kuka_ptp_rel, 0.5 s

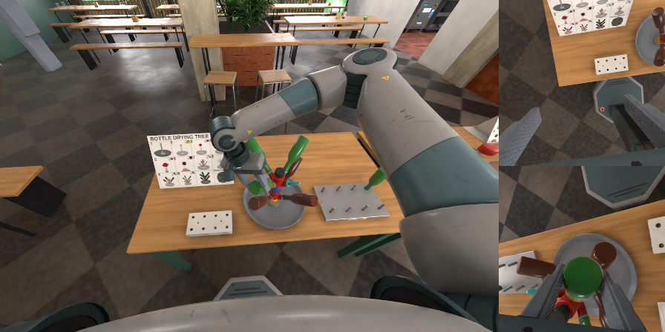R joints 97 10 -108 114 -83 92 -56, 448 -59 310, -6 -36 -93, 37 86 -35, 52. L joints -9 138 33 102 140 -94 32, 448 359 723, 0 0 -100, 0 -100 0, 128. Torso joints 878. Base. Camera 133 -4 818, 64 -5 -77, -7 -100 0

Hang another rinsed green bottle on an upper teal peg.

R: PTP_REL {A1 0.40, A2 0.03, A3 -0.52, A4 -0.24, A5 0.19, A6 -0.56, A7 -0.48}
R: GRIP(37.6)
L: PTP_REL {A1 -0.27, A2 0.30, A3 0.12, A4 -0.37, A5 0.12, A6 -0.05, A7 -0.09}
SET_torso({t1 -1.2})
